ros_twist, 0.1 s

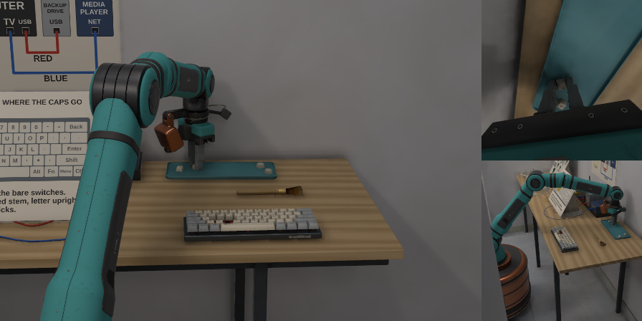R 844 481 776, 0 0 -100, -19 -98 0, 19. Base. Camera -563 -982 1486, 69 64 -33, 68 -73 1

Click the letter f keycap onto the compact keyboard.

twist: {linear: {x: 0.000, y: 0.000, z: 0.000}, angular: {x: 0.00, y: 0.00, z: 0.00}}
gripper: {position: 0.015}
cmd_vel: {linear: {x: 0.000, y: 0.000}, angular: {z: 0.00}}
